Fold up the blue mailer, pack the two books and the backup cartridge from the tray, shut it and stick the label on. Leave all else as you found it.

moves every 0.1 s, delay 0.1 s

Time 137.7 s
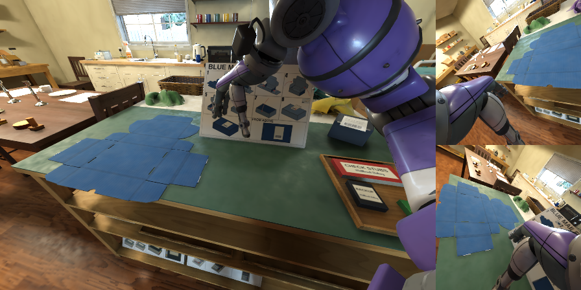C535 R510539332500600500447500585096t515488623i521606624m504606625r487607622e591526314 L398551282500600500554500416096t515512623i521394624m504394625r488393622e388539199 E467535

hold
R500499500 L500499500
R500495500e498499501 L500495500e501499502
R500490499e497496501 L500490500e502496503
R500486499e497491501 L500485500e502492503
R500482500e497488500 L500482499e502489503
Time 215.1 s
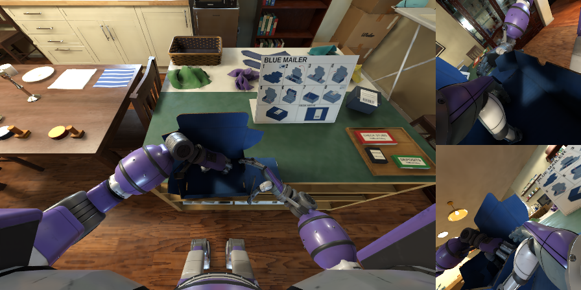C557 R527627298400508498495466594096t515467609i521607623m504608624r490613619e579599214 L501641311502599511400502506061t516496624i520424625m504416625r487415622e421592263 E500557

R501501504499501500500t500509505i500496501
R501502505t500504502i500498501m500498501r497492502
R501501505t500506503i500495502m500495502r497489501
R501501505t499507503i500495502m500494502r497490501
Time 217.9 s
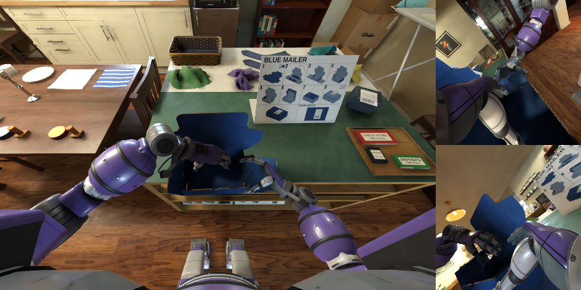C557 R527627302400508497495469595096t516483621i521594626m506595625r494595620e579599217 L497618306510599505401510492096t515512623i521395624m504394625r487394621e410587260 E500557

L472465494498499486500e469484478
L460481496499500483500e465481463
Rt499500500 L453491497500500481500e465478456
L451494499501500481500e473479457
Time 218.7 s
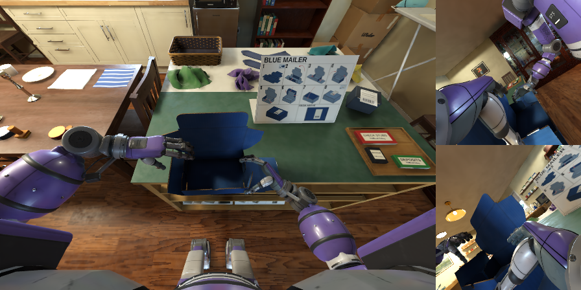C557 R527627302400508497495469595096t516482620i521594626m506596625r494595620e579599217 L467603303556583506418556491096t515512623i521394624m504394625r487394621e393576233 E500557

L480525496503496482500
L488532495503495482500
L496535496502495483500
L501536497502495486500
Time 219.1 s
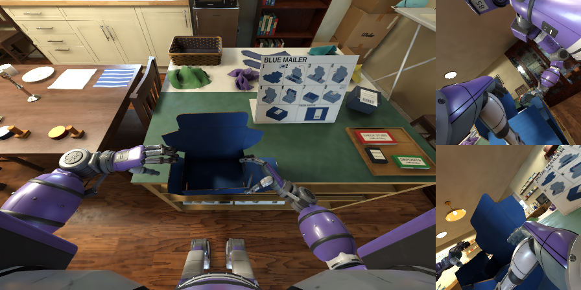C557 R527627302400508497495469595096t516482620i521594626m506596625r494595620e579599217 L460613301575564513437577490096t515512623i521394624m504394625r487394621e403587225 E500557

L508531499501497490500
L516523500500500495500
L520508502501503496500
L520493503501505495500e506505511
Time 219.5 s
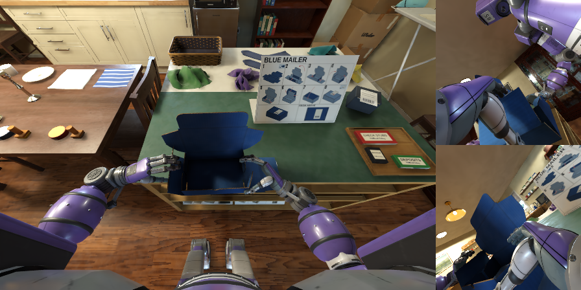C557 R527627302400508497495469595096t516482620i521594626m506596625r494595620e579599217 L464623300583553516448585489096t515512623i521394624m504394625r487394621e412593227 E500557

L519487505501508491500e507506516
L519489505501509488500e513509522
L515494504501507489500t499496501e513509518
Lt498495502
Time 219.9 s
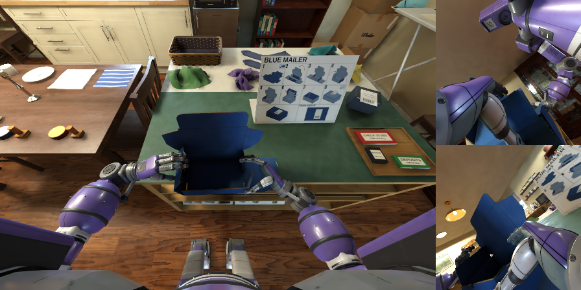C557 R527627302400508497495469595096t516482620i521594626m506596625r494596620e580599217 L473618302591541507459591496096t517516622i521394624m504394625r487394621e416596234 E500557

Lt497494502
Lt497493502
Lt497492502i500503501m500502500r500502500
Li501503501m500514501r500511502
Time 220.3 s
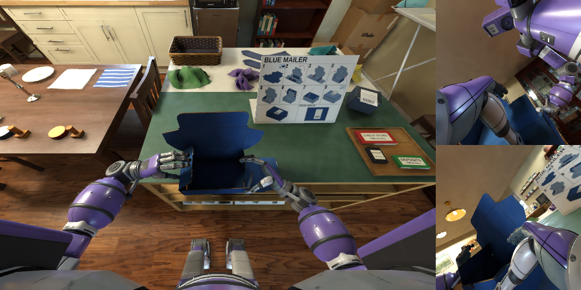C557 R527627302400508497495469595096t516482620i521594626m506596625r494596620e580599217 L473617301592539506461592497096t516516622i521394624m504394625r487394621e416596234 E500557

Li501514504m499514501r499514503
Li502514503m499513501r497514502
Li501514503m499511501r498514501
Li500514502m500511501r500514500
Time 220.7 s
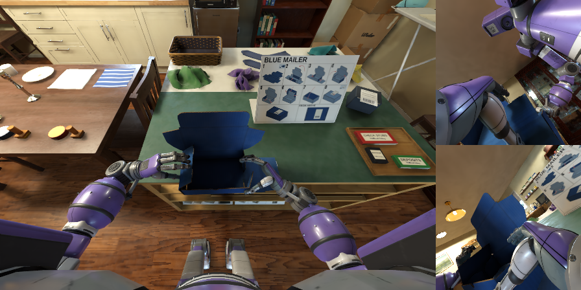C557 R527627302400508497495469595096t516482620i521594626m506596625r494596620e580599217 L473618301592539506461592497091t516514622i522408628m503409627r485409624e416596234 E500557

Li499514501m500510501r501514499
Li499514501m500510500r501513499
Li500507500m500511499r501512498
Li500505500m500511499r501511499
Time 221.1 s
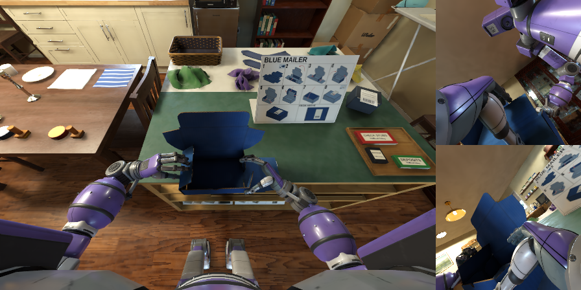C557 R527627302400508497495469595096t516482620i521594626m506596625r494596620e580599217 L473618301592540506461592497076t515514622i522424629m503422627r486426623e416596234 E500557

Li500498500m501510499r501510499
Li500494500m501510499
Li500494500
Li500497500m500504499
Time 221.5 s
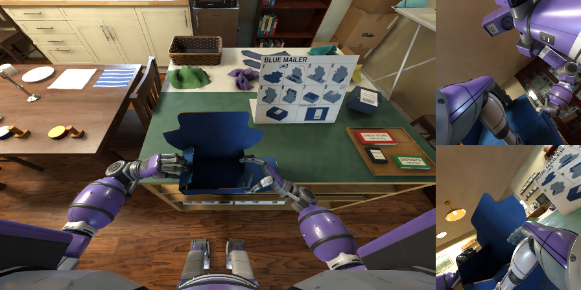C557 R527627302400508497495469595096t516482620i521594626m506596625r494596620e580599217 L473618301592539506461592497069t515514622i522424630m504435626r487437622e416596234 E500557

L505501503500500505500i500497500
L510502505499501513500
L512503505499501518500i500499500
L512504504499501520500
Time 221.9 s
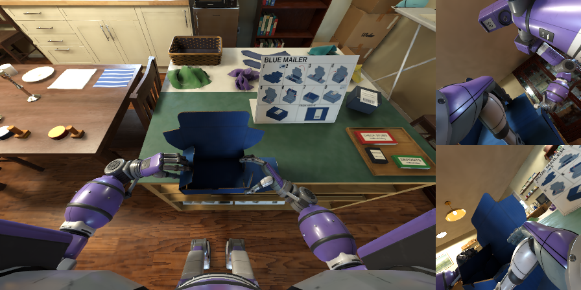C557 R527627302400508497495469595096t516482620i521594626m506596625r494596620e580599217 L475618302586551505449586496069t516514622i522422629m504438625r487438622e413594234 E500557

L511504503499500519500
L510504502499500519500
L510505502499500519500m500499501
L509506502499500519500
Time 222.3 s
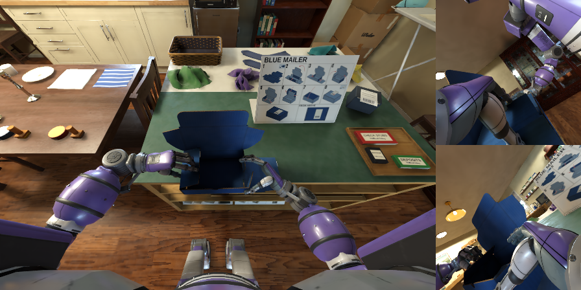C557 R527627302400508497495469595096t516482620i521594626m506596625r494596620e580599217 L478621303567574503426567496068t515513622i522422629m504438625r487438622e407590236 E500557

L509507501499500520500
L509507501499500519500
L506506501499500514500
L503503501
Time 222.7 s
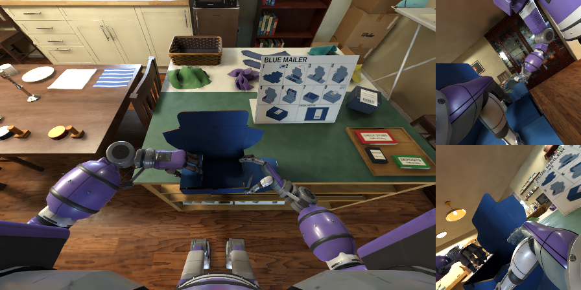C557 R527627302400508497495469595096t516482620i521594626m506596625r494596620e580599217 L481624303544590502410544495067t515512623i522422629m504438626r487438622e403586241 E500557

Lm500500499
hold
Lt500494502i500508500m500502500r500502500
L501504501500500503500i499528496m500504500r500506500
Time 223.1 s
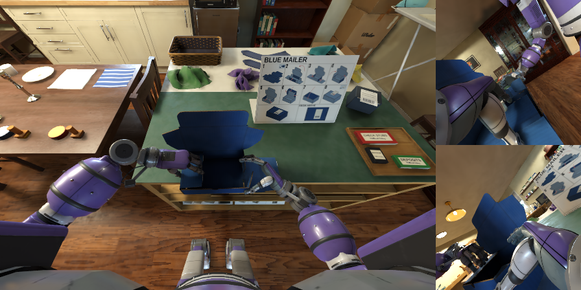C557 R527627302400508497495469595096t516482620i521594626m506596625r494596620e580599217 L481625303541591502409542495067t515512623i522422629m504437625r487438622e403586241 E500557

L502507501500500509500
L502510501499500512500t500495501m500506499r500506500
L501510501499500512500t501496501m500505500r500506500
L500510501499500511500m500504500r500506500
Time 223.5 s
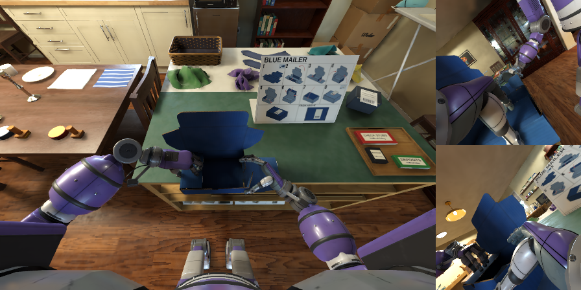C557 R527627302400508497495469595096t516482620i521594626m506597625r494596620e579599217 L481627303530595502405530494052t514510623i521444627m504442625r487444622e402586244 E500557

L499510501499500510500t500495501i500507498m500499500r500505500
L498509501499500509500t500489502i500509497m500500499r500504500
L497508501499500508500m500501499r500502499
L496508501500500507500r501503498
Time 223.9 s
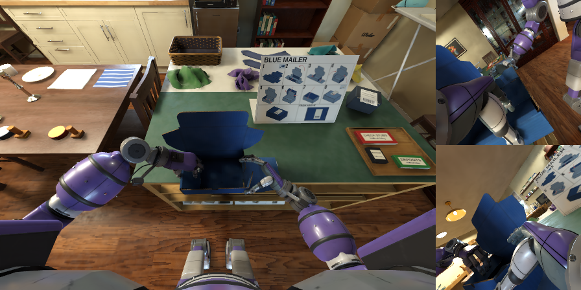C557 R527627302400508497495469595096t516482620i521594626m506597625r494596620e579599217 L480631303516599501401516494043t515504625i521449626m504443625r487450622e403586247 E500557

L497508500500500505500t500496501m500501500r501504498
L497507500499500504500i499506498r500501500
L497507500499500503500
L497507500500500503500i499504499
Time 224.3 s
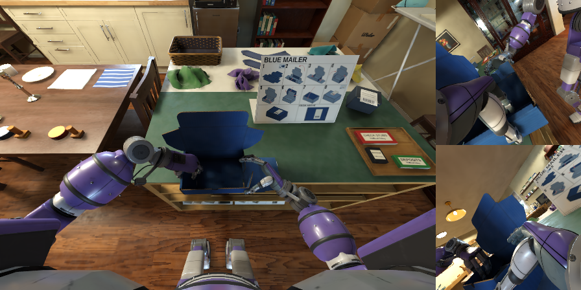C557 R527627302400508497495469595096t516482620i521594626m506597625r494596620e579599217 L479634303508600500400508494035t515499626i521453625m504445625r487452621e404586248 E500557

L497508500t500498500
L497508501500500501500r500501500
L496509501t500497500i500501500m500501500
L496508501t500496500i500502499
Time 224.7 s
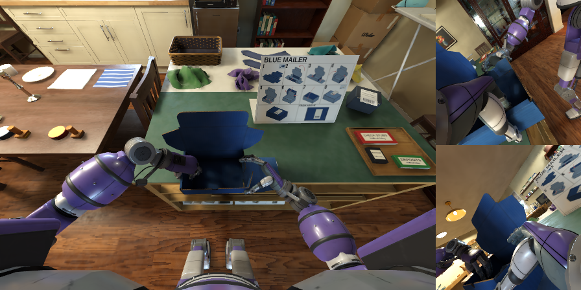C557 R527627302400508497495469595096t516482620i521594626m506597625r494596620e579599217 L477637303506600500400506494032t515497626i520456624m504445625r487452621e404586248 E500557

L496508500t500496500m500502499r500501500
L496507500t500496500i500504498
L495505500500500499500t500496500i499505498m500502499r501501499
L495502501500500497500t500495500i499506498r501502499
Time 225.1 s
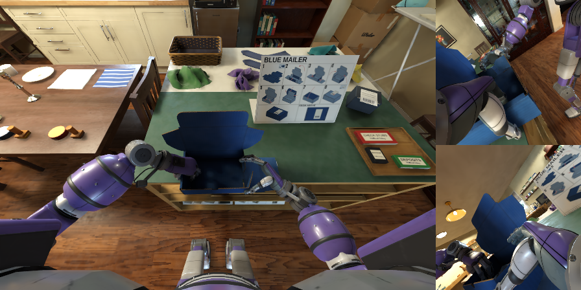C557 R527627302400508497495469595096t516482620i521594626m506597625r494596620e579599217 L476639303506600500400506494027t515493626i521455624m504446624r487453622e403586247 E500557

L495501501500500496500t501480497i499507497m501511499
L495501501500500496500t501479496i499508496r500501499
L494500501500500496500t501482496m500509499r500501499
L494499501501500495500i499509496r500502499
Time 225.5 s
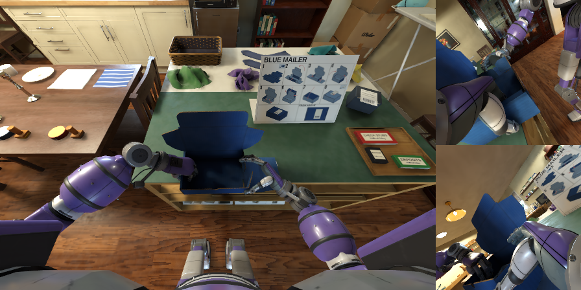C557 R527627302400508497495469595096t516482620i521594626m506597625r494596620e579599217 L475639302512599500401512494013t515482625i520455624m505454624r488453621e402585245 E500557

L494499501501500495500t501485497i500511495m500506498
L495498501500500495500i499513493m501507496r501504498
L495498501500500495500t501485497i499514493m501508496r501505498
L495498500500500496500t502483496
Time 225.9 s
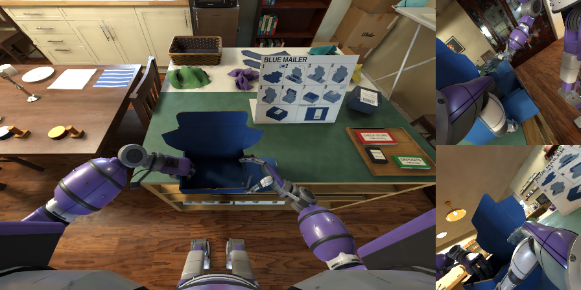C557 R527627302400508497495469595096t516482620i521594626m506597625r494596620e579599217 L474638303519598501402519495012t515481624i521454624m504453625r487452621e401585243 E500557

L496498500500499496500
L497498501500499496500t502481496i498515492m502508495r501505498
hold
Lt502479495i498516491m503509494r502506497
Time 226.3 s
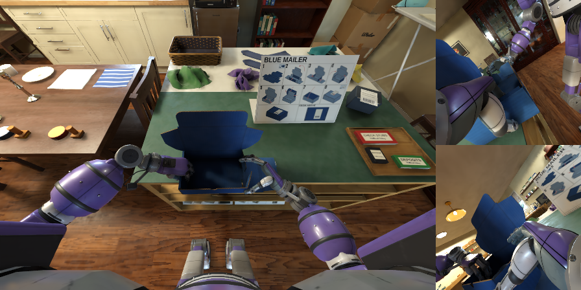C557 R527627302400508497495469595096t516482620i521594626m506597625r494596620e579599217 L474638302525597501403525494011t515480624i521455624m503454625r487453622e401585242 E500557

Lt502477495
hold
Lt501480496i498512494r500502499
Lt501491499i499505498m501503499r500501499
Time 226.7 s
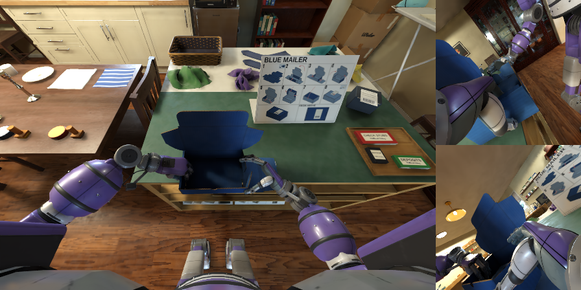C557 R527627302400508497495469595096t516482620i521594626m506597625r494596620e579599217 L473638302524597501403524494005t515478624i520458622m503457623r489456620e401585242 E500557

L500500501t500501500i500500499m500499500r500499500
Li500496501
Lt500501499i501498500m500498499r500498500
Lt500501499i500497500m499497500r500497500
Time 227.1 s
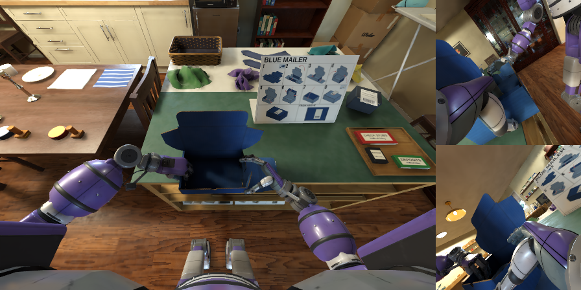C557 R527627302400508497495469595096t516482620i521594626m506597625r494596620e579599217 L473638302525597501403525494009t515480624i520457623m503456623r488454620e401585242 E500557

Lt500503499i500500498m499496500r500496500
Lt500506500i501479501m498483503r498482503
Lt500505501i501472501m499483502r499480503
Lt500501501i501472501m501483502r499486501
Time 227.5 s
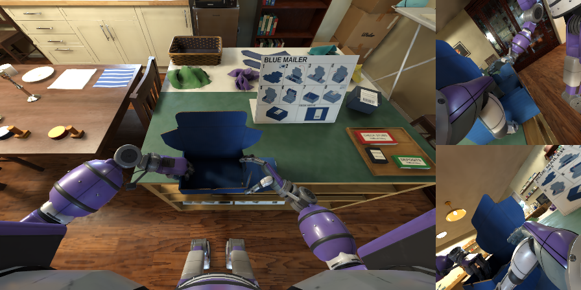C557 R527627302400508497495469595096t516482620i521594626m506597625r494596620e580599217 L473638303525597501403525494022t515484623i521448623m502446624r487444622e401585242 E500557

Lt500497501i500488501m501491500r500495499
Lt500494500i500499501m502493500r501496499
Lt500494500
Lt500494500i500502501
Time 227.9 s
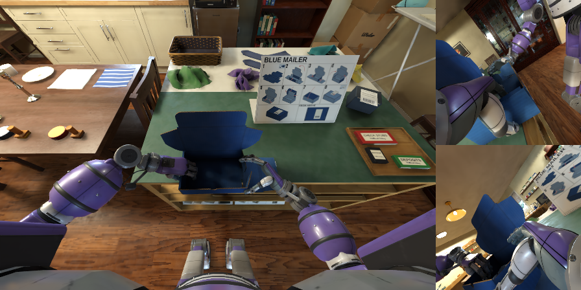C557 R527627302400508497495469595096t516482620i521594626m506597625r494596620e579599217 L473638303525597501403525494036t515482624i521430625m503432625r487433622e401585242 E500557

L500500501t500495500
L497488503500501504500
L493472505500502510500t500495500
L489463507499502512500
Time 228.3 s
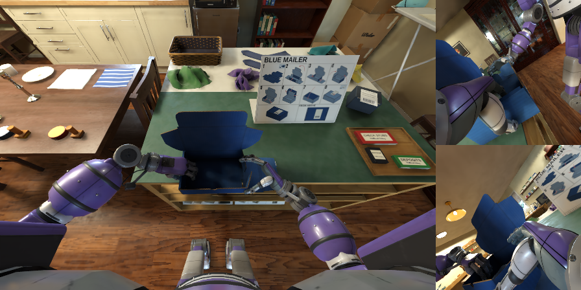C557 R527627302400508497495469595096t516482620i521594626m506597625r494596620e580599217 L472634303521598501402521495032t515477624i521431626m504430625r488431622e399582245 E500557

L486465506499502511500t500499500
L485477504499501507500
L486494502
L490506501
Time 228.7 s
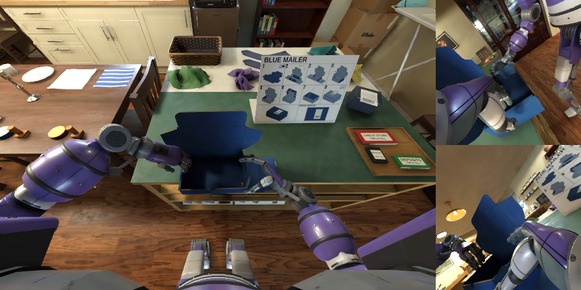C557 R527627302400508497495469595096t516482620i521594626m506597625r494596620e579599217 L466622305507600500400507497030t515475624i521431626m504430625r488431622e394576249 E500557

L496512500
L499511501
hold
R501501499i500506499m498509500r494504502e509496497 L499506501m500499501
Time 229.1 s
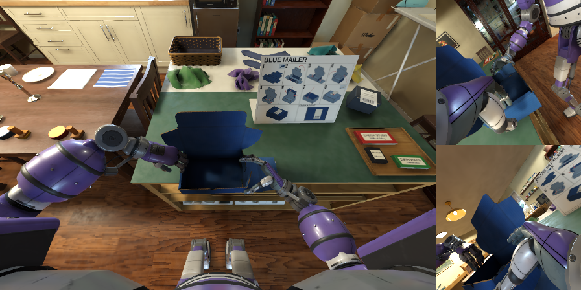C557 R527627302400508497495469595096t515482620i521594626m506597625r494597620e579599218 L464624305509600500400509497029t515476624i521431625m504432624r488431622e394576248 E500557

R502491497i500511498r494510502 L498501500
R512482496t500501501i500508499m499506500r496506501 L499500500
R523476497t500505503m500503500r497502500 Lm500499501
R521481498r499502500 L500500500
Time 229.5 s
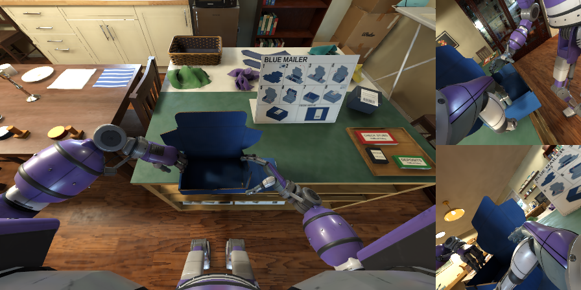C557 R531622300400509497494472596096t515483621i521604624m504605625r489605622e586595213 L464623305508600500400508497030t515476624i521430626m504431625r488431622e394575247 E500557

Ri500501500
Ri500502500
hold
R500500500500500500500i500501500 L500500500
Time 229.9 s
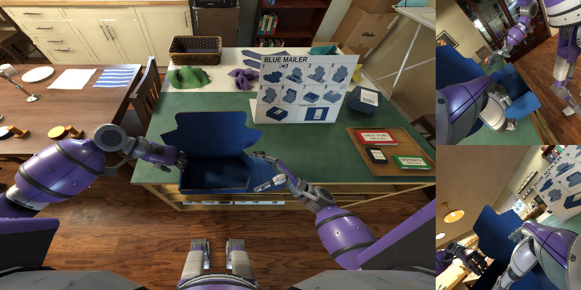C557 R535618300400508497495473596096t515487623i521605624m504606625r488607622e588594212 L464623305508600500400508497030t515476624i521430626m504430626r488431622e394575248 E500557

Li500502500
R500498500 L500499500
R500498500499500500500 L499499499500500501500i500501499m500500499
hold
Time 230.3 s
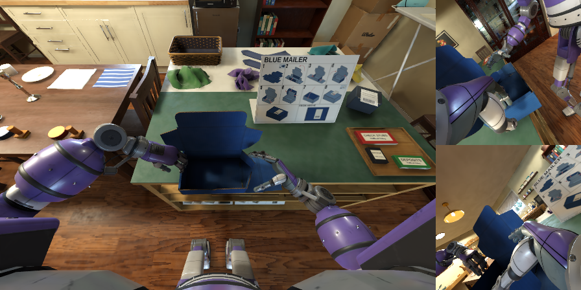C557 R535617300400508497494473596096t515488623i521606624m504606625r488607622e588593212 L464623305508600500400508497030t515476624i521432626m504430626r488431622e394575248 E500557

R500500499 L500501500i500499500
hold
hold
hold
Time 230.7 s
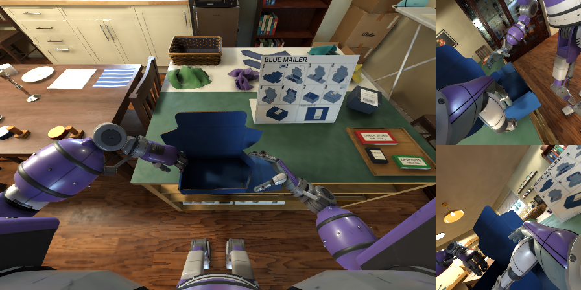C557 R535617300400508497494473596096t515488623i521606624m504606625r488607622e588593212 L464623305507600500400507497030t515476624i521431625m504430625r488431622e394575248 E500557

hold
R500501499 L500500499
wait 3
L500497499
L500495499
L500496500
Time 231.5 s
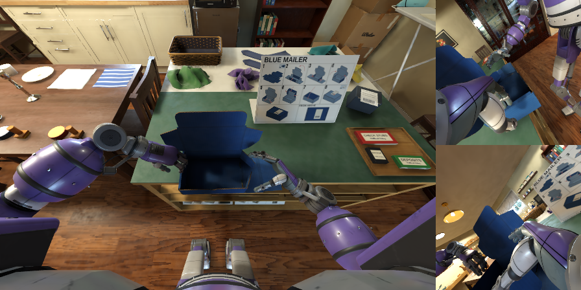C557 R535617300400508497494473596096t515488623i521606624m504606625r488607622e588593211 L464622304507600500400507497030t515476624i521431625m504430625r488431622e393575248 E500557

hold
hold
hold
L499504500
L498507500
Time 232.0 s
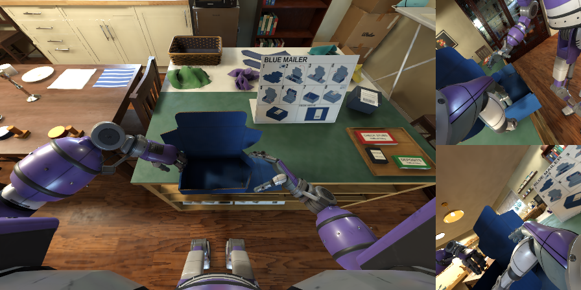C557 R535617300400508497494473596096t515488623i521606624m504606625r488607622e588593212 L464621305507600500400507497030t515476624i521431625m504430625r488431622e393575248 E500557

L498510500
L500510500
L500508499
L499508499
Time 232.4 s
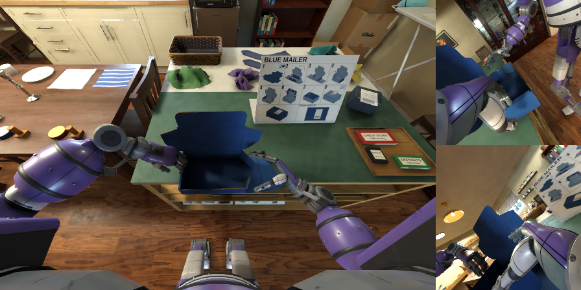C557 R535618300400508497495473596096t515488623i521606624m504606625r488607622e588593212 L464624305508600500400508497029t515476624i521433625m504430625r488431622e394575248 E500557

Li500497501m500500501
hold
L498506500i500496501
L498499500
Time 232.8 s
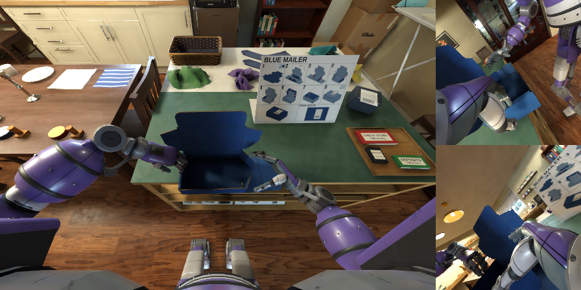C557 R535618300400508497494473596096t515488623i521606624m504606625r488607622e588593212 L464624305508600500400508497029t515475624i521432625m504431625r488431622e394575247 E500557

L499493500i500496502
L500492500
L500495500i500501500
Li500502499
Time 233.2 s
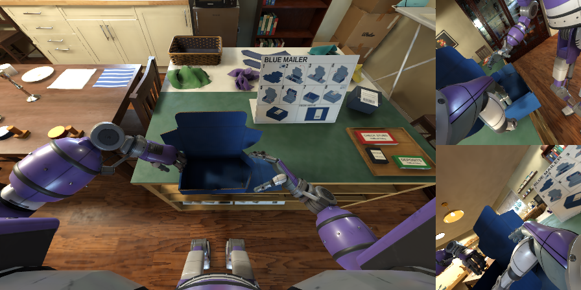C557 R535617300400508497494473596096t515488623i521606624m504606625r488607622e588593211 L463621304507600500400507497031t515475624i521429626m504431626r488431622e393574248 E500557

hold
L500501500
L500504500
L500508500
L500512500
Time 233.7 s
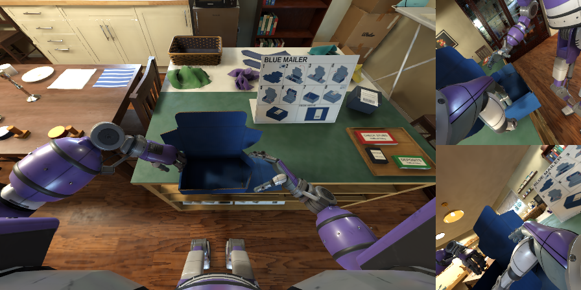C557 R535617300400508497494473596096t515488623i521606624m504606625r488607622e588593212 L463622305507600500400507497030t515475624i521430625m504431626r488431622e393575248 E500557

L500512500
L499511499
L498511499500501501500m500499500
hold
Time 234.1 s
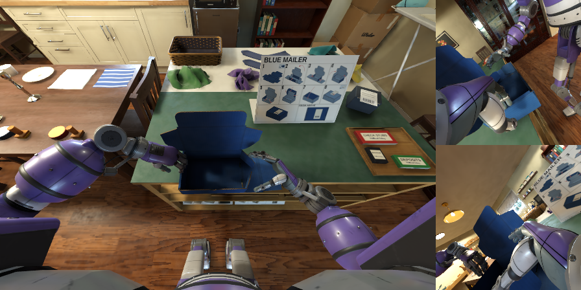C557 R535618300400508497495473596096t515488623i521606624m504606625r488607622e588593212 L464624305509600500400509497028t515475624i521433624m504432625r488431622e394576248 E500557

Li500497502
L498509499m500498501
L498503500m500497501
L499497500i500496502
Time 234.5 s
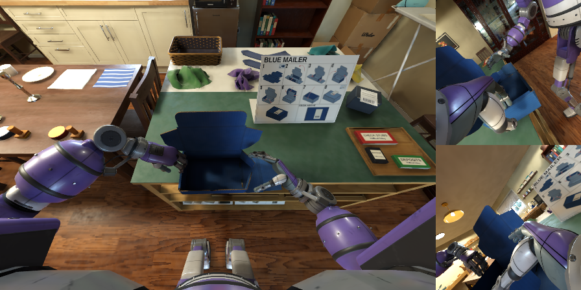C557 R535618300400508497495473596096t515488623i521606624m504606625r488607622e588593212 L464623305509600500400509498029t515475624i521432625m504431625r488431622e393575248 E500557

L501498500m500499500
L503501500m500501500
L503506500i501500500
L501509500
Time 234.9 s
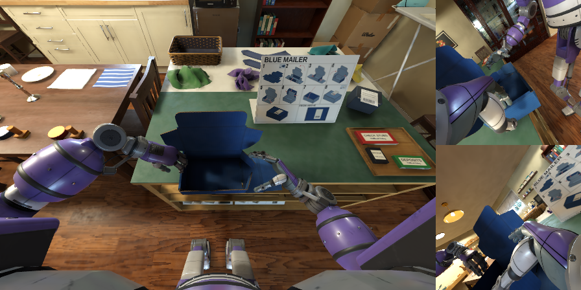C557 R535617300400508497494473596096t515488623i521606624m504606625r488607622e588593212 L464623305508600500400508498030t515475624i521432626m504430626r488431622e394576248 E500557

L500509499
L499508499i500497500
hold
Li500496500m500499500
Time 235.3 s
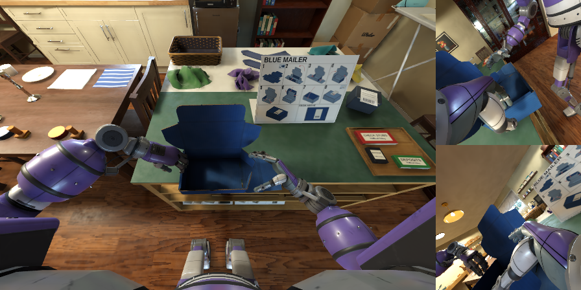C557 R535618300400508497494473596096t515488623i521606624m504606625r488607622e588593212 L465624305509600500400509498028t515475624i521433625m504431625r488431622e394576248 E500557

Li500496501
Li500495501
R500500501500499499500t500502501i500498501m500497500r500497500 L498506499t500504500i500491501m500495501r500496500
R501499503501495494500t500508501i500493501m500492500r500491500 L499501500500500503500t500510500i500484501m500488501r500490500
